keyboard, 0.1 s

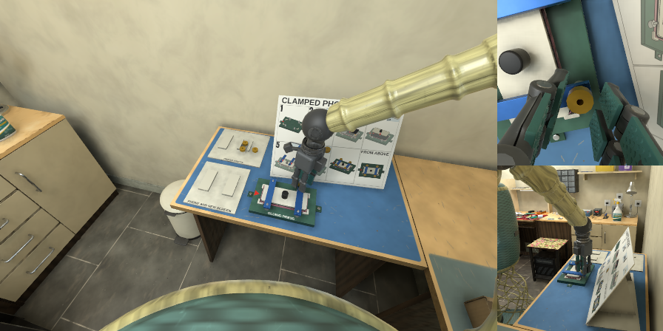R 185 556 465, 0 100 0, 71 0 71, 33. Base. Head 0 46. Camera 623, 0 72 70, 100 0 0

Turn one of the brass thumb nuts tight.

> d1 q11
